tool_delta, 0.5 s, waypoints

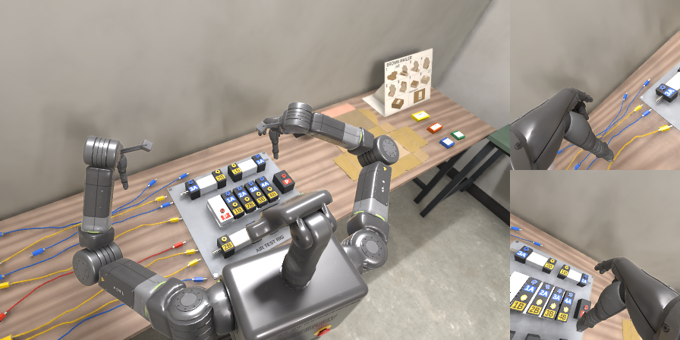R 119 727 738, 0 100 0, -37 0 93, 96, tips 15 -12 123, 23 106 124, 6 106 125, -10 40 66, -21 39 60. L -334 751 598, 0 100 0, 37 0 -93, 72, tips 15 12 123, 15 -106 124, 6 -44 75, -10 -40 67, -21 -39 60. Base. Camera 1863, 7 76 64, 100 -10 0

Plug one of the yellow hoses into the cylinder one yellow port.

R501500500500500500500t500500500i500500500m500500500r500500500l500500500 L500500500500500500499t500500500i500500500m500500500r500500500l500500500 B515440510
